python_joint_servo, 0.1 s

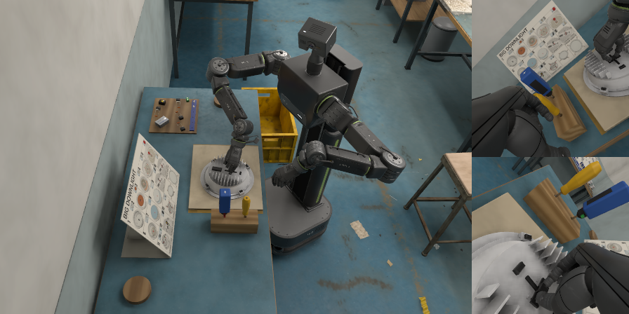R joints 95 14 -112 106 50 -55 55, 481 65 70, 16 -18 -97, 63 77 -3, 3, tips 14 28 104, 13 49 105, 5 38 53, -9 36 47, -18 35 43. L joints 133 93 -118 127 90 -67 11, 420 328 221, 0 0 -100, -91 42 0, 25, tips 13 -13 105, 13 -65 105, 5 -36 63, -8 -34 55, -18 -33 50. Torso joints 686. Base. Camera 1116 1035 1410, -38 -56 -74, -86 51 5
right.servo_j([1.666, 0.252, -1.947, 1.855, 0.874, -0.954, 0.958])
right.gripper.move(0.003)
right.move_thumb(0.014, 0.028, 0.104)
right.move_index(0.013, 0.049, 0.105)
right.move_middle(0.005, 0.038, 0.053)
right.move_ring(-0.009, 0.036, 0.047)
right.move_little(-0.018, 0.035, 0.043)
left.servo_j([2.314, 1.620, -2.059, 2.214, 1.577, -1.162, 0.197])
left.gripper.move(0.025)
left.move_thumb(0.013, -0.013, 0.105)
left.move_index(0.013, -0.065, 0.105)
left.move_middle(0.005, -0.036, 0.063)
left.move_ring(-0.008, -0.034, 0.055)
left.move_little(-0.018, -0.033, 0.050)
torso.move(0.686)
base.move(0.000, 0.000, 0.000)

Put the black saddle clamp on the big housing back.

right.servo_j([1.654, 0.251, -1.952, 1.849, 0.859, -0.950, 0.961])
right.gripper.move(0.000)
right.move_thumb(0.014, 0.038, 0.101)
right.move_index(0.015, 0.040, 0.102)
left.servo_j([2.314, 1.621, -2.059, 2.214, 1.577, -1.161, 0.196])
left.move_middle(0.005, -0.036, 0.062)
left.move_ring(-0.009, -0.034, 0.055)
left.move_little(-0.017, -0.033, 0.050)
